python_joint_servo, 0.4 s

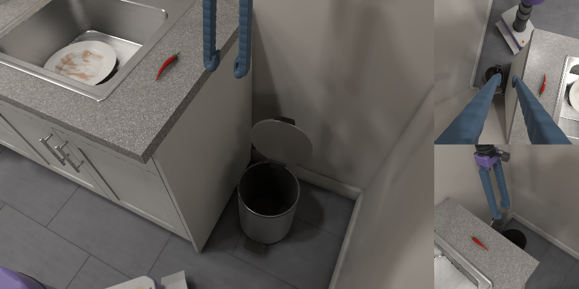R joints 51 42 87 0 59 -12, 485 -558 979, -9 10 -99, 63 78 2, 46. Torso joints 210. Camera -111 -397 1525, 56 -10 -82, -29 -95 -8
arm.servo_j([0.885, 0.727, 1.525, -0.004, 1.025, -0.205])
arm.gripper.move(0.046)
torso.move(0.210)

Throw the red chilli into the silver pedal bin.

arm.servo_j([0.768, 0.693, 1.515, 0.019, 1.068, 0.057])
